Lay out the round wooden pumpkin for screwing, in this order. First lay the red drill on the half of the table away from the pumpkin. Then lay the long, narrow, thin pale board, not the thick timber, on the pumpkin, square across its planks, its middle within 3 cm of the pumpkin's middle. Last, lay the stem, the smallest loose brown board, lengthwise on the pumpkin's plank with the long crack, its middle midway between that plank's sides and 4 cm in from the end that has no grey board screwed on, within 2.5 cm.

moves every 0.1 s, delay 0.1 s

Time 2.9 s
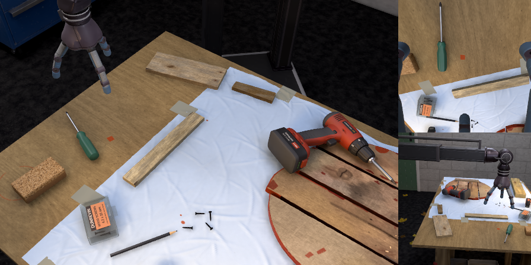C548 R432676462500600500599500514143t500418647i571541647m429541647e448615481

hold
R500502500
R500509500e500509500
R500518500e500518500
R500528500e500525500
R500534500e500528500
R500536500e500529500
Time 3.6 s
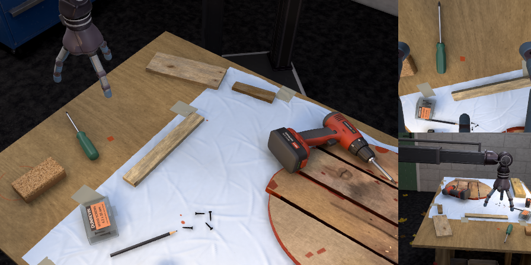C548 R432681462500600500599500514143t500418647i571541647m429541647e448619481

R500536500e500529500
R500536500e500529500
R500532500e500529500
R500524500e500524500
hold
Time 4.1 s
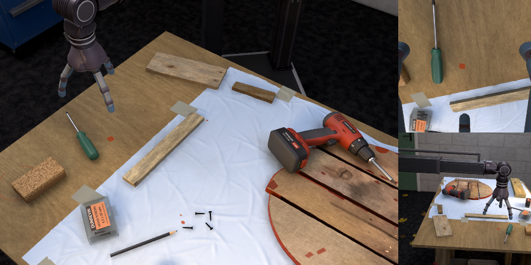C548 R432693462500600500599500514143t500418647i571541647m429541647e448632481

hold
hold
hold
hold
R510500499499509500500t500502500i498499500m502499500
R521500497498520500500t500508500i493496500m507496500
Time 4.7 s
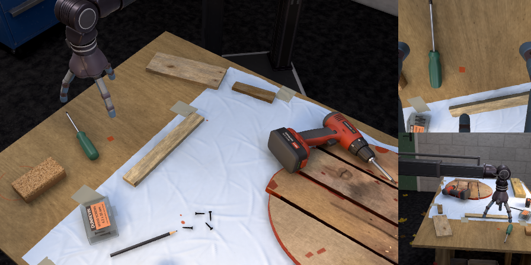C548 R432697462500600500599500514143t500418647i571541647m429541647e448635481

R537500496496534499500t500512500i490494500m510494500
R547500495495544499500t500511500i491495500m509495500
R557500494495554498500t500508500i491495500m509495500
R563499493494560497500t500506500i491495500m509495500
R567499493494564495500t500505500i491495500m509495500
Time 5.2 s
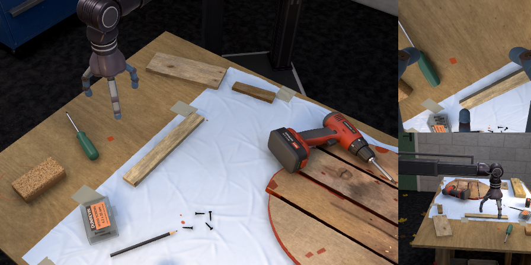C548 R446697460500600495595499468121t500432647i559534647m441534647e461635483

R568498493493565494500t500505500i491495500m509495500
R569499492493565492500t500507500i491495500m509495500
R568499492493565491500t500508500i491494500m509494500
R568498492493565489500t500508500i492495500m508495500
R568497493493565487500t500508500i496498500m504498500
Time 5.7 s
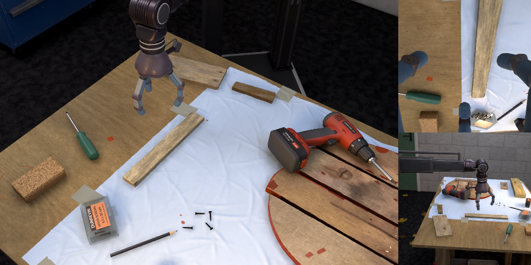C548 R474696457499599486532487406093t500442647i545526647m455526647e487635487

R568497493493565486500t500508500i497498500m503498500
R568497493493565485500t500503500i499500500m501500500
R568497492494564483500t500505499i487493497m513493497
R568497492494564482500t500501500i499500500m501500500
R568496492494563480500t500506499i494496499m506497499
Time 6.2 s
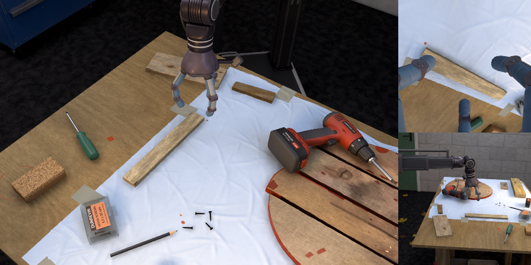C548 R503695454500597476441481421077t500451647i539522647m461522647e512635491

R568496493495563479500t500502500i505503501m495503501
R568496493495562478500t500501500
R567496493496562477500
R567495492496561476500
R567495492496561474500
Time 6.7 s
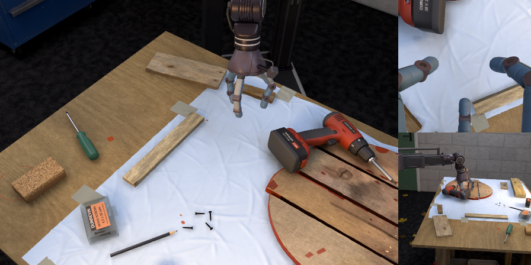C548 R531694450503594467400503499075t500454647i539523647m461523647e535635495

R568495492497561473500i501500500m499500500
R567495493498559472500
R560495494498553474500
R551495495498545477500
R538496496499534481500
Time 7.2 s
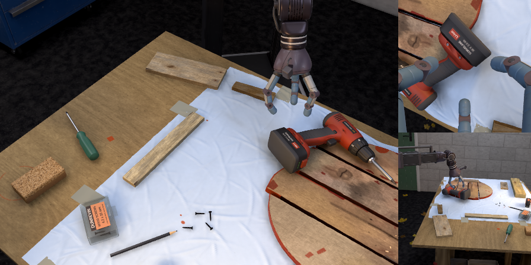C548 R559691447506591459440536571076t500454647i540523647m460523647e556635497

R528497497499525486500
R516499498500514491500
R508499499500507496500
hold
hold
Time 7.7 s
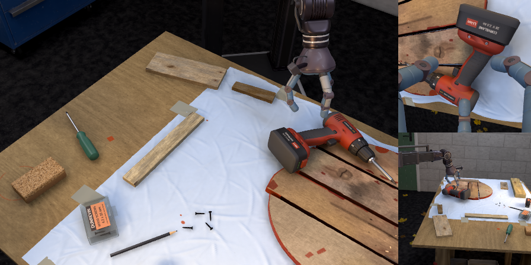C548 R570690446509589456475545586076t500454647i540523647m460523647e565635498

R500500500
hold
R500502500
R500508500e500508500
R500516500e500516500
R500525500e500523498
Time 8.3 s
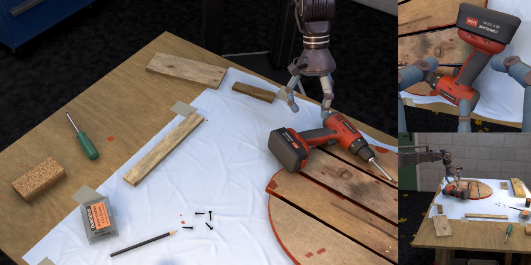C548 R570691446509589456476545586076t500454647i540523647m460523647e565636498

R500533500e500527496
R500536500e500529496
R500535500e500529497
R500535500e500529498
R500533500e500529499
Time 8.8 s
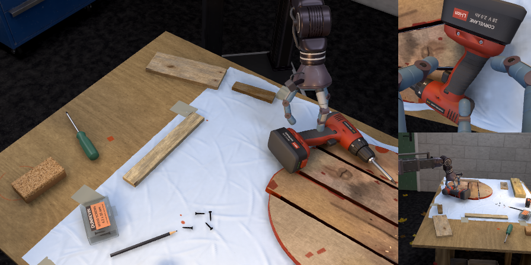C548 R570704446508590457476544587076t500454647i540523647m460523647e565647497

R500533500e500529500
R500530500e499529502
R500523500e499524503
hold
hold
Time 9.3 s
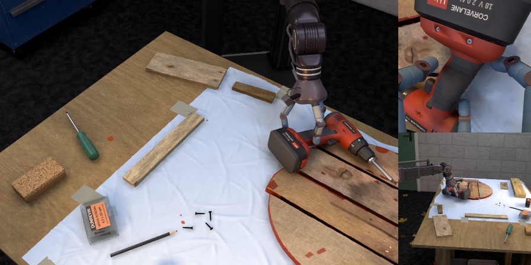C548 R571715446509589456476545586076t500454647i540523647m460523647e565659498

hold
Rt500505500
Rt500518501
Rt500511505
Rt500512504
Rt500511503
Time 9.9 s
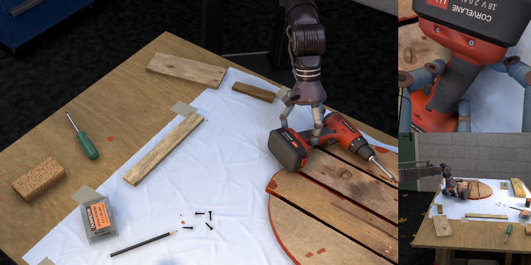C548 R571715446509589456476545586069t500464650i539523647m460523647e565661498

Rt500513502
Rt500516500
hold
Ri502497500m500499500
Rt500510498i503495500m500497500
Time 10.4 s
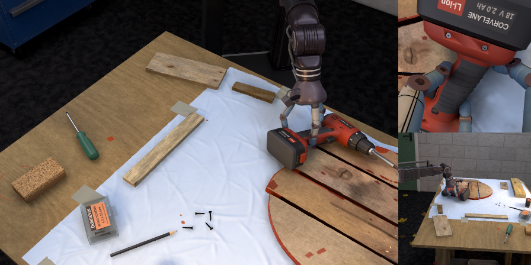C548 R571715445509589455476546586064t500474654i539526647m460525647e565661498

hold
hold
Rt500522493i497495500m504496500
Ri492492500m509493500
Ri491491500m510492500
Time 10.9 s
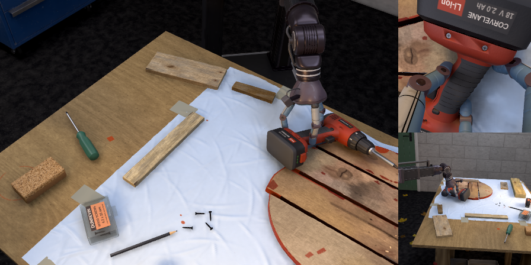C548 R571715445509589455476546586063t500476654i538526647m461526647e565661498

Ri491490500
Rt500519493i491490499
Ri501496499m509489499
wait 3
Ri501497500
Rt500523491i495493499m505491498
Rt500534483i482485493m519483493
Rt500541477i472479487m530477488
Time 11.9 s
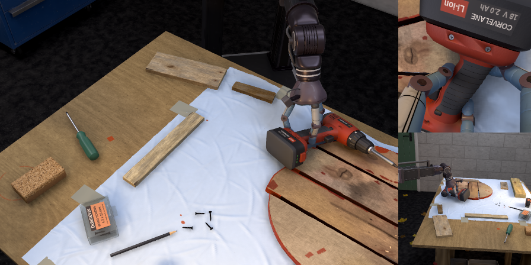C548 R571715445509589455476546586055t500478653i531522647m463528647e565661498

Rt500538479i476481489m527478490
Rt500536481i479481491m522477492
Rt500533483i482482492m515478494
Rt500532484i484483493m513479495
Rt500531485i485484494m512480495
Rt500530486i486484495m510480496
R500495501e499495500
R500487501t500528487i489486496m507481497e499487500
R500476500t500529486i488485495m509480496e499478501
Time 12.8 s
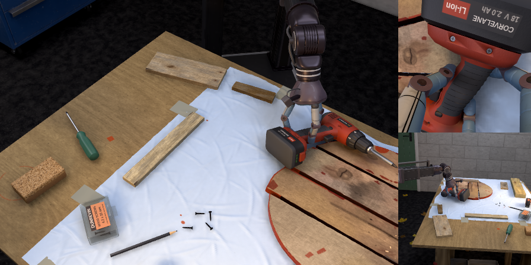C548 R570715446508589455476545586052t500480652i529523646m467529646e565660498

R500468500i487484495m510479496e498473502
R500462501t500530486e497470506
R499465502m511478496e497470504
R499473502500500498500e498478500
Re498488498
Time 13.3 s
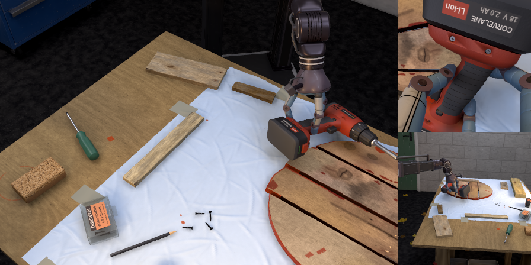C548 R570705445508589455475545586052t500480652i529523646m467529646e566650498

R500493501t500529486m509478496
hold
Ri489485496m508478497
hold
hold
R492498504499501498500
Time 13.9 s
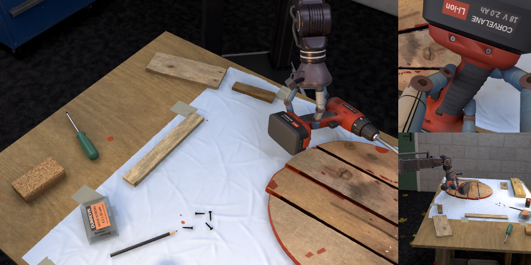C548 R570701445508589456476545586052t500480652i529523646m466529646e565646498

R483499506500503498500
R469499510500505498500
R458500513500507498500t501528487m507478497
R446500517501509498500
R438500520501511499500
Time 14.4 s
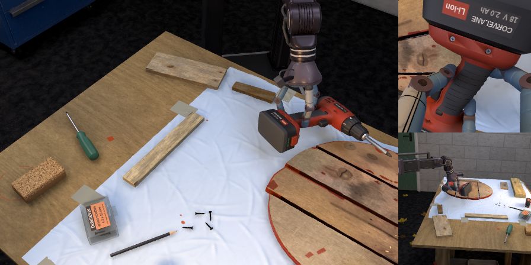C548 R562701448507590456480544587052t500480652i529523646m466529647e559646500

R432500522501512499500
R431500522501513499500t501528487i490485496m506477497
R430500522501513499500
R430500521501513499500
R430500522501512499500
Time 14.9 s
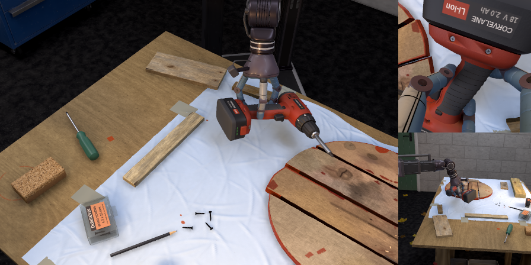C548 R535702456500591458495542591052t500480652i529523646m466529647e540646506

R430500522501512499500
R431500522501512499500
R431500521501513499500
R431500521502513499500t501528487i491485496m506479497
R430500521502513499500e449503509
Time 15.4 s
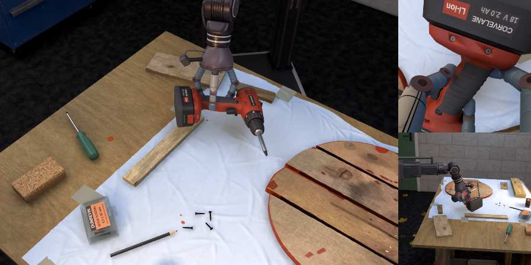C548 R506703464493592461511540591052t500480652i529523646m466529647e519646511

R430500521501512499500e449503509
R430500522501512500500e449504510
R431500522501512500500e448504510
R431500522501512500500e448503509
R431500521501512499500e446503508
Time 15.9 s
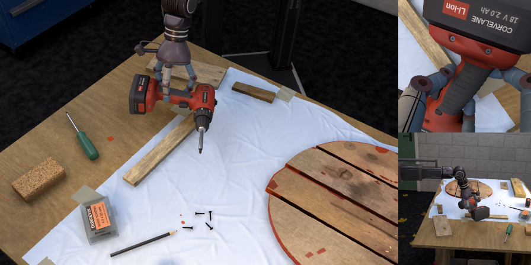C548 R476703472486593466527536589052t500480652i529523646m466529647e498646515

R432499521501512499500e446503508
R438499519501511499500e451503507
R447499516500510499500t501529487i491484496e459503506
R461499512500507500500e469504505
R472499509499505500500e478504504
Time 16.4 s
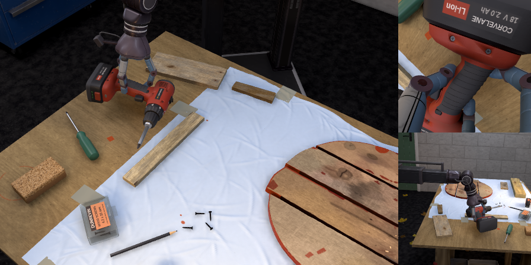C548 R448704480481594472542534585052t500480652i529523646m466529647e476646517

R485498506e488504503
R493498504t501528487i493484497m505481498e495504503
Rt501527487m504482498e499503501
Rt501527488i494485497m503482498e501503501
Rt501527488e501503501
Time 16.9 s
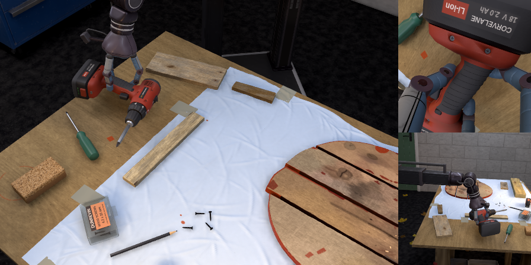C548 R441704483480594473545533583052t500479653i529523646m466528647e470646518

Rt501527488e501503501
Rt501527488e501503501
Re501503501
R501501501e502506504
R501507501498500500500e502512503
R501517501e501518501
R501525501e500525501
R501530501e499529500
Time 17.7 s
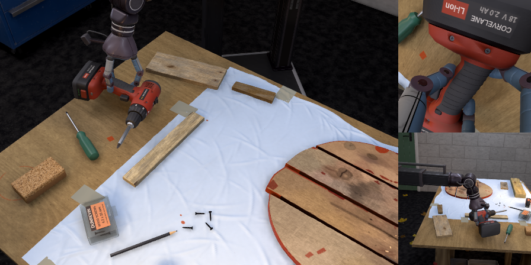C548 R441706482479594473545534583052t500479653i529523646m466528647e470648518

R500530501e499529500
R500525501e501529503
R500516501e501521503
Re500511501
Rt501528487i495488498m502485499
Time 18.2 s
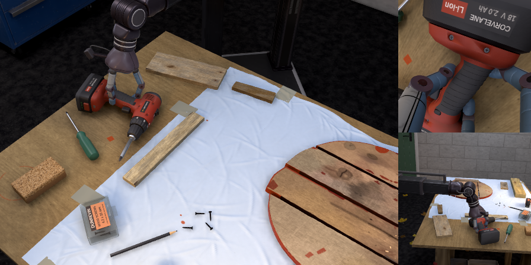C548 R441718482479594473545534583052t500478653i529521645m466527646e470660518

Rt501529487i496490499m501487499
Rt501529487
Rt501530487i495489499m503486499
R501500501499500499500t501532486i493487498m505485499
Rt500502497i513507500m493504500
Rt500486498i515509500m488507500
Rt500490497i517510501m484509499
Rt500490496i519509499m489506499
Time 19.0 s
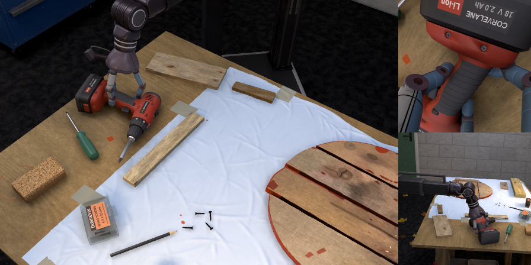C548 R441718482479594472545534582061t500474652i534524645m462528646e470660518

R500499500t500480498i519506498m497501499
Rt500474499i516502498m501497500
Rt500477500i507494500m506494501
hold
Rm503498500
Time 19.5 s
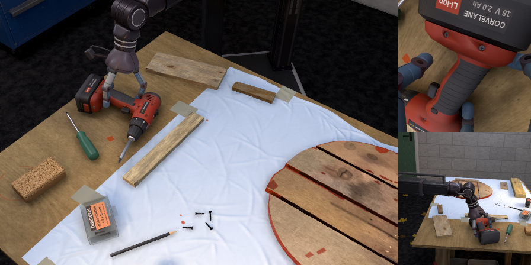C548 R441718483480594471545535582098t500443649i553534644m459529645e470660519

R499503499501500501500m500501500
Ri500495500
Ri500495500
Ri500495500
hold
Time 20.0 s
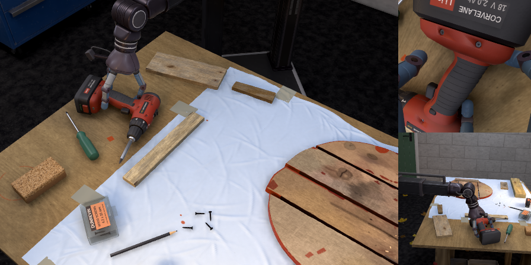C548 R441719483479594472546534582097t500439649i554529644m462528646e470661518

hold
R500496499e499496499
R500489499e499489499
R500479499e499480500
R499471500e500474501
R499465500i500495500e501471503
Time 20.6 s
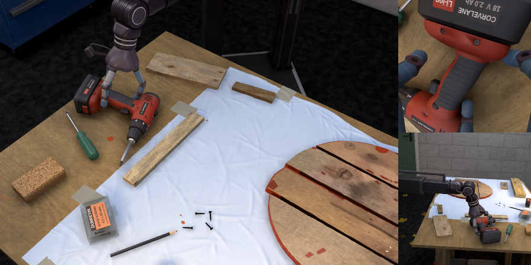C548 R441715482479594472545535582097t500439649i554528644m461528646e471658518

R500465500i500494500e501471502
R500465500e501471502
R501468500t500505499m498499500e500471499
R500474500t500508499m498498501e498473497
Rt500509498m497497500
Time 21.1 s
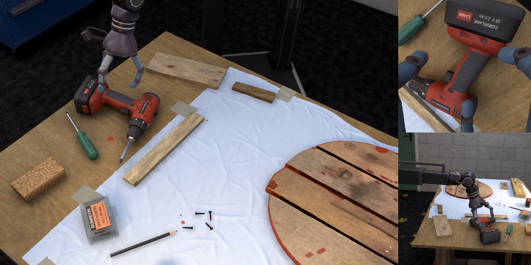C548 R441702483478593471545536582094t500442649i554522644m461527646e471646519

Rt500507499m498498501
hold
Rt500503499
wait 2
R501500499501499500500i498501501m500499500
R504499495501493502500t500505500i488502502m504497499
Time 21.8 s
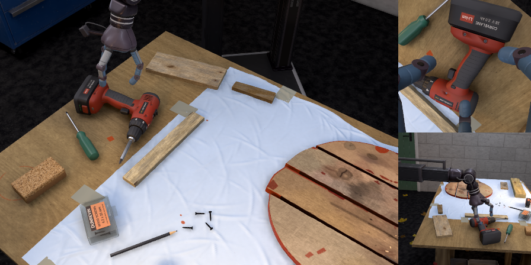C548 R441699482479594472545534582088t500451646i554522644m458525647e470642518

R509499489502486505500i484500502
R515498482504478508500t500501500i494503502m501499500
R520498476505471511500t500510498i487494499m512493498
R524497471507464514500t500501500i498499500m501499500
R527497467507460516500t500502500i497499500m502499500
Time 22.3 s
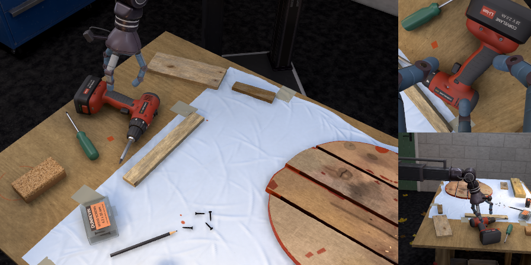C548 R445699478478593471524534591074t500456646i541524647m462522646e474642515

R528496465508458517500t500497501i500500501m496502501
R529496465508457517500
R529496464509457517500
R529496465509457518500t500499500
R528496464509457518500
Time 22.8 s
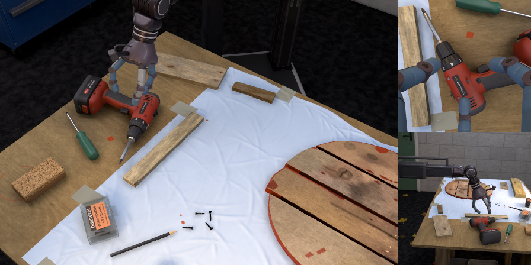C548 R456697463474591467462521590070t500457646i538522647m463521646e486642505

R529496465509457519500
R529496465509457519500
R528496466509458519500
R526497468509463517500
R522498473508468515500
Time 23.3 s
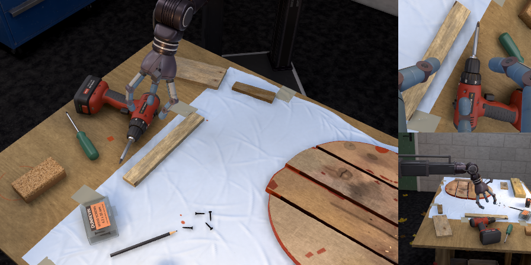C548 R468696449471588463414494551071t500457646i537521647m463521646e497641494

R517498479506476512500
R512498485504482509500
R507499492502490505500
hold
hold
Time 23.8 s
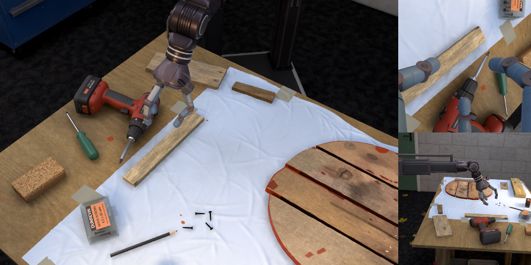C548 R475695440470587460405475518071t500457646i537521647m463521646e504641488

R500500500
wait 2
R500502500
R500508500e500508500
R500516500e500516500
R500525500e499523499
R500533500e498527497
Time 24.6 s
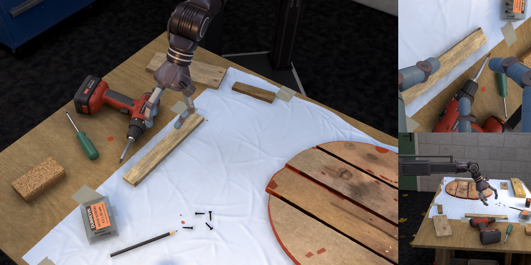C548 R476697440470587460405475517071t500457646i537521647m463521646e504643488

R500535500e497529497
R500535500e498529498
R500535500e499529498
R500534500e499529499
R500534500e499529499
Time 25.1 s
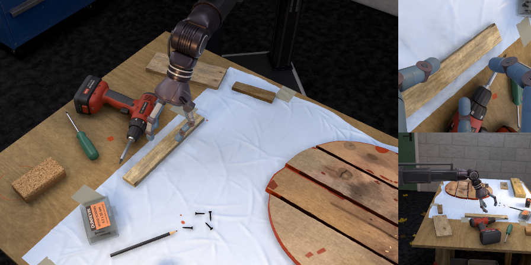C548 R476709440471587461404476517071t500457646i537521647m463521646e504655487

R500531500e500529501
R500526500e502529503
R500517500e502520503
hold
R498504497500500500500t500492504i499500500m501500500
